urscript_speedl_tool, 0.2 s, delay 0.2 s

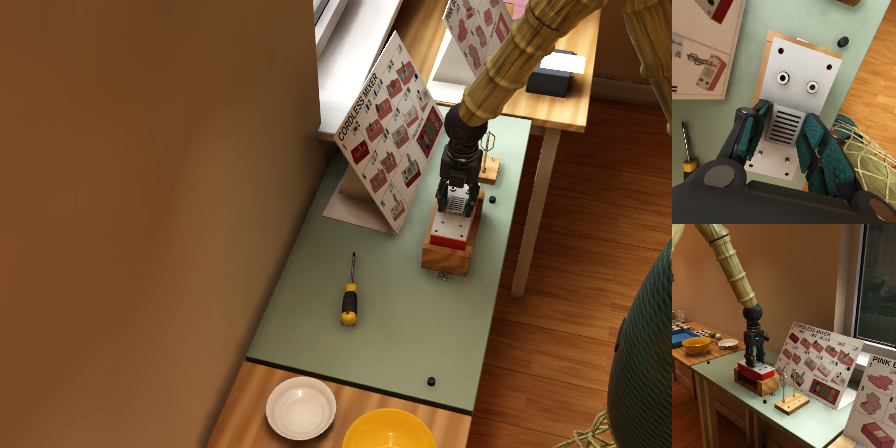R 221 1267 1205, 0 100 2, 96 1 -29, 47. Base. Camera 1393, -3 74 67, 100 4 0

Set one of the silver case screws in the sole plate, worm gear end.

speedl(in_tool([0.047, -0.009, -0.111, 0.00, 0.00, -0.15]), a=5)
rq_move(147)
set_base([0.000, 0.000, 0.00])
